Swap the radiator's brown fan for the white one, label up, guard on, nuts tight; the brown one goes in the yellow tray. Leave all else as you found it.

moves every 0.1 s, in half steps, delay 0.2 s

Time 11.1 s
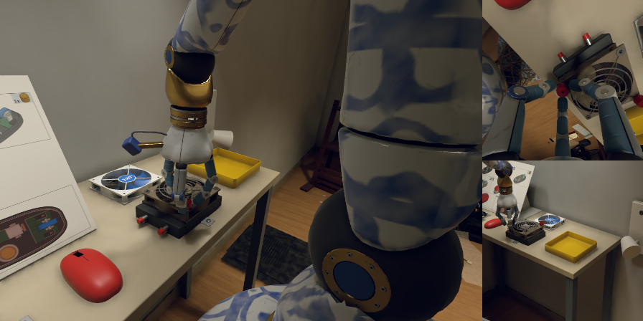C522 R482566356500600500528500596027t500479647i518510646m481510646e521452307

R501500498502618501500
R500502500502618501500t500503500i498499500m502499500
R500502500500620500500t500505500i496498500m504498500
R500502500500610500500t500505500
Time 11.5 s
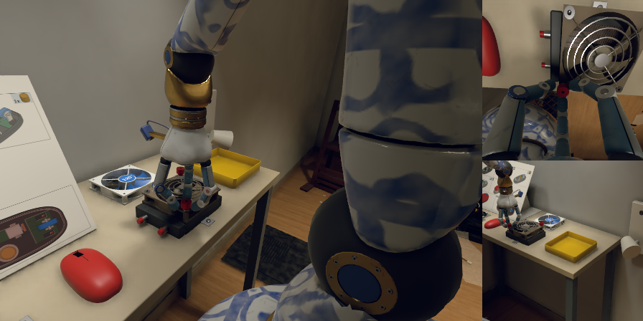C522 R482566356500600500593500538026t500480647i518510646m482510646e521452307

R500500500500568500500t500505500i496498500m504498500
R500498500500524500500t500504500i496498500m504498500
Rt500500499i500501500m504498500
Rt500504498i495498498m504498498
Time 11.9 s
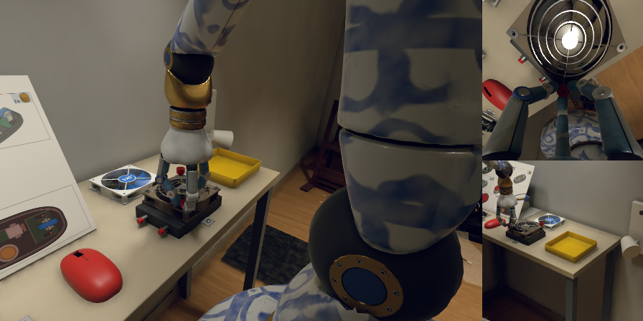C522 R482567356500600500599500486017t500484647i515508647m486508647e520452307

R500500500502492501500t500509496i490494495m509495495
R500500500500450500500t500509496i490494495
R500500500500406500500
R500500500500386500500i491494495m509496495
